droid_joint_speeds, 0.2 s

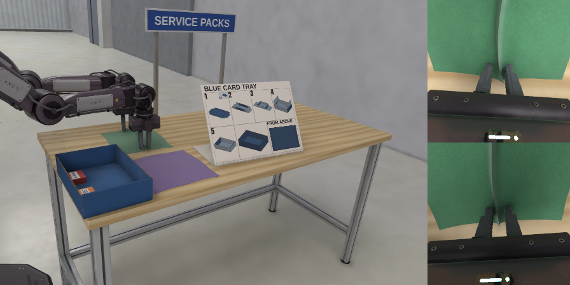R joints 42 -12 -13 48 12 -91 -83, 632 -67 13, 0 0 -100, 100 -4 0, 19. L joints 41 -5 -7 52 1 -93 -84, 640 142 13, 0 0 -100, -100 4 0, 20. Torso joints 757. Base. Camera 145 -1212 533, 54 76 -37, 83 -56 7

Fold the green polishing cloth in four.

[0.00, 0.00, 0.00, 0.00, 0.00, 0.00, 0.00, 0.83, 0.00, 0.00, 0.00, 0.00, 0.00, 0.00, 0.00, 0.82, 0.000, 0.000, 0.000, 0.00]
